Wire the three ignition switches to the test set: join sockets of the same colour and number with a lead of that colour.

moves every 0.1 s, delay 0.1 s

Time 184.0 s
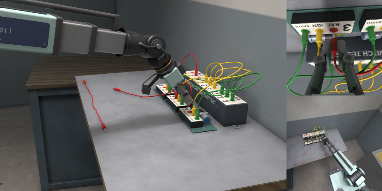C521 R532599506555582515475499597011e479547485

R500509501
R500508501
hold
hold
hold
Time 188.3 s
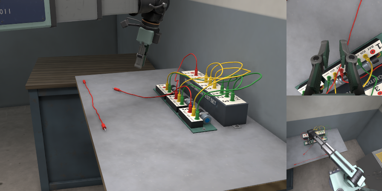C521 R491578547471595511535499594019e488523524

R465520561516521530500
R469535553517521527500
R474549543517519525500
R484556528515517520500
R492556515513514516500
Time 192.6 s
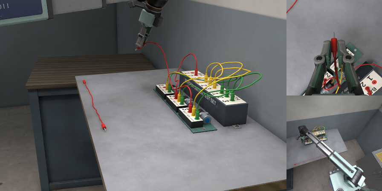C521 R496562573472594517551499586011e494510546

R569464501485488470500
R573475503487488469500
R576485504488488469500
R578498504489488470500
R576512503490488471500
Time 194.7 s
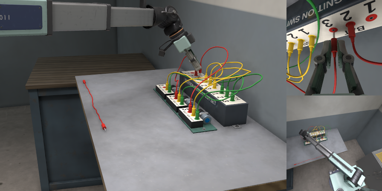C521 R549587565556583491518499598011e500537553

R501505500
R501505500
R501506500
R500506500
R500505500
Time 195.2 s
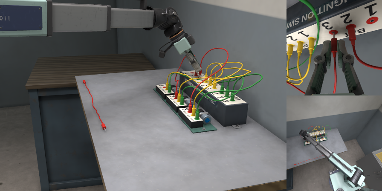C521 R550588565556583491518499598011e500539553

hold
hold
hold
R500509500
R500516500
R500520500
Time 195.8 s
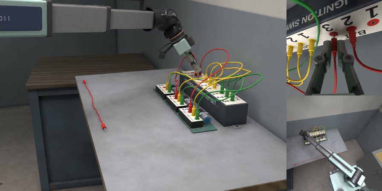C521 R550589565556582491518499598011e500540553

R500520500
R500519500
hold
R501508500
R501502500
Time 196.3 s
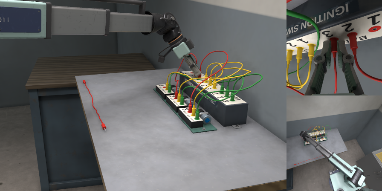C521 R549592565558581491517499598011e499543553

R501499500
R501498500
hold
hold
R500498500500500500510
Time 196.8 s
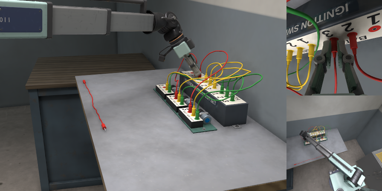C521 R549592565556583491518499598011e500542553

R500499500500500500508
hold
R500498500
R500491500
R500480500
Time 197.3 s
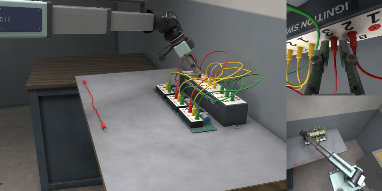C521 R550592565555583491518499598019e500542553

R500464500
R500452500
R500449500
R500452500
R500463500
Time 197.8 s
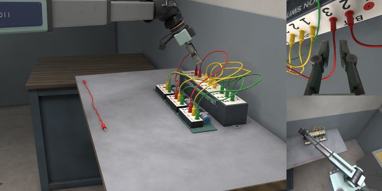C521 R550578565555583491518499598019e500530553

R500473500
R500484500
hold
hold
hold
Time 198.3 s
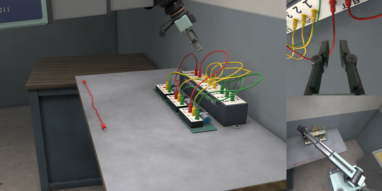C521 R550567565555583491518499598019e500520553

hold
R497488499
R492475497500498501500
R479463487501491506500
R464460475501483512500
R451469463501476519500
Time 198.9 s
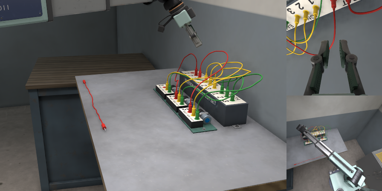C521 R547561564554584492515499599019e499514551

R443482457500471523500
R441496456498468525500
R442504456495466526500
R443510457492465526500
R445514458490464526500
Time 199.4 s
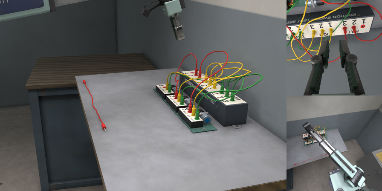C521 R526554548528596506478500597019e492502529

R447519460487463526500
R449523461484463525500
R450527464481463523500
R450531465479463521500
R451534466477463519500
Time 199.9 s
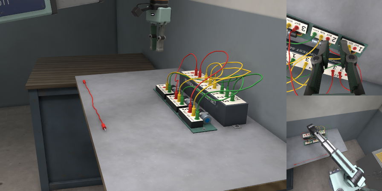C521 R505561532493600493433501574019e490507520

R451535466475463517500
R451536466474463513500
R450537466473463510500
R448538465473464507500
R447540464473465505500
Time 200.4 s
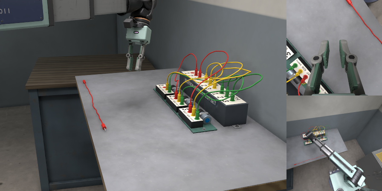C521 R485575518486588455405501531019e475524527

R447542464473467503500
R449545466474469501500
R457547471478473499500
R467546478483478498500
R481540487489485498500
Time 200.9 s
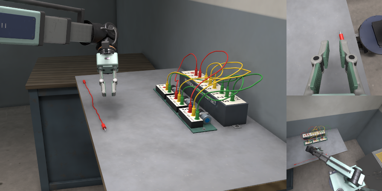C521 R465593504511565425401501486019e444550527

R491532494494491499500
R497521498
hold
R499504500500500500500
hold
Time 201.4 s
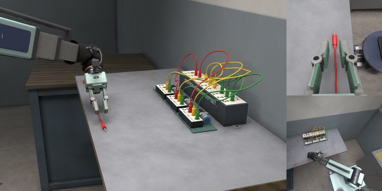C521 R460605501523557421404500472019e434564526

R500500500
hold
R502504495
R504513487
R505521481
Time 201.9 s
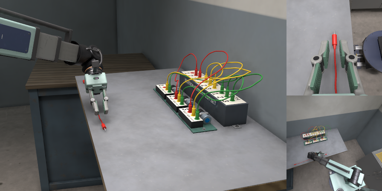C521 R460606500523557421404500472019e435564526

R505525480
R504521486
R502513492
hold
hold
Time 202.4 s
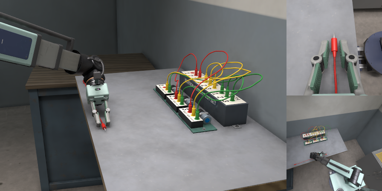C521 R462613494523557421404500472019e436571521

R500502499500499500481
hold
hold
hold
hold
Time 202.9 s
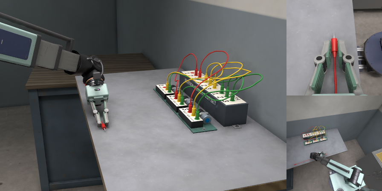C521 R462613494523557421404500472011e436571520

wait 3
R502489502502502500500
R504476505504504501500
R510459514510511502500
R516448524517517503500
R522443533523524503500
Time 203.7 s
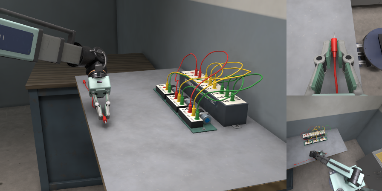C521 R463605497518562424402501478011e438564521

R526444538527528502500
R529451542529530500500
R531460546531531498500
R532470549531532495500
R532479550531533492500
